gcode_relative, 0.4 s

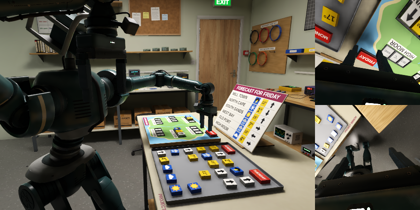R 358 -213 365, 0 0 -100, 0 -100 0, 110. L 467 457 76, 0 0 -100, -79 62 0, 50. Base. Camera 648 -583 433, -40 89 -22, 92 40 -2

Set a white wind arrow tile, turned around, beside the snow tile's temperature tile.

T2 G91 G1 X40.0 Y-69.5 Z0.8 A-0.2 B-0.1 C26.7 S49.9
